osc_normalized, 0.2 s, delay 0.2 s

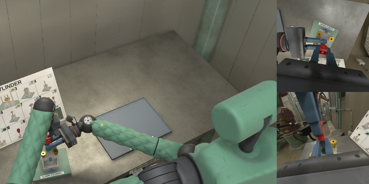R 645 488 175, -20 97 -14, 98 21 0, 14. L 646 486 227, 0 -1 -100, -9 100 -1, 22. Base. Camera -383 644 1656, 60 -33 -73, -37 -92 12

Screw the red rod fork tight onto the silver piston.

[0.000, 0.000, 0.000, 0.000, 0.000, 0.000, 1.00, 0.000, 0.004, -0.002, 0.002, -0.006, -0.644, 1.00, 0.000, 0.000, 0.000]
